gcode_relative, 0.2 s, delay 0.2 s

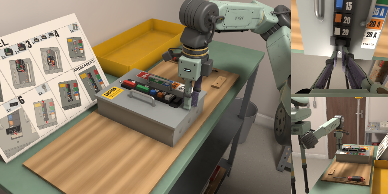R 511 2 105, 0 0 -100, 3 -100 0, 13. Base. Camera 300 608 548, 42 -71 -56, -86 -50 0

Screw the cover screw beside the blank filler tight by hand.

G91 G1 X0.0 Y0.0 Z0.0 A0.0 B0.0 C0.0 S8.5
